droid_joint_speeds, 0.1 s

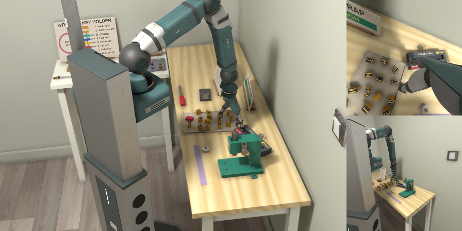R joints 11 61 109 10 55, 467 -42 75, -24 55 -80, 32 -73 -60, 79, tips 15 42 123, 23 123 116, 12 149 106. Torso joints 817. Base. Camera -763 -1200 1275, 52 64 -57, 74 -67 -7

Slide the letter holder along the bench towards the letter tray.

[0.00, 0.00, 0.00, 0.00, 0.00, 0.20, 0.000, 0.000, 0.000, 0.000, 0.000, 0.000, 0.000, 0.000, 0.000, 0.000, 0.000, 0.000, 0.00]
